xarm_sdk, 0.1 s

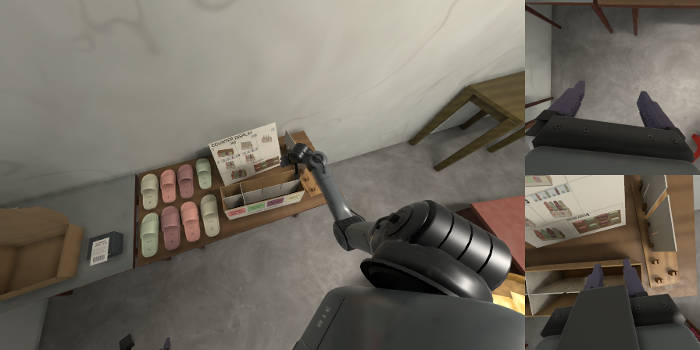R 454 -523 1004, 35 -19 -92, -47 -88 1, 38. L 326 328 1067, 35 14 -93, -48 -82 -30, 94. Base. Head -49 60. Camera 204 -50 1785, 33 -37 -87, -75 -66 0
right.set_servo_cartesian([453.6, -523.1, 1003.7, 179.5, -23.5, -27.5])
right.set_gripper_position(344)
left.set_servo_cartesian([325.9, 328.3, 1067.1, -161.9, -12.7, -34.7])
left.set_gripper_position(850)
base.move(0.0, 0.0, 0.0)
head.move(-48.6, 60.2)

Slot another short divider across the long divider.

right.set_servo_cartesian([441.3, -583.2, 1002.7, 179.3, -23.9, -27.0])
left.set_servo_cartesian([325.8, 327.9, 1066.8, -161.9, -12.7, -34.6])
base.move(-0.1, 0.0, 0.0)
